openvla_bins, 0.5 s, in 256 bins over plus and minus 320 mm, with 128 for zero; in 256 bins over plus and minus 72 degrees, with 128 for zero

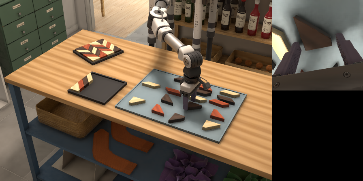R 239 57 1634, 2 83 56, -56 47 -68, 64. Base. Camera 1009, -2 -82 -56

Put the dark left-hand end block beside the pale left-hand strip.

128 128 128 128 128 128 95 128 128 128
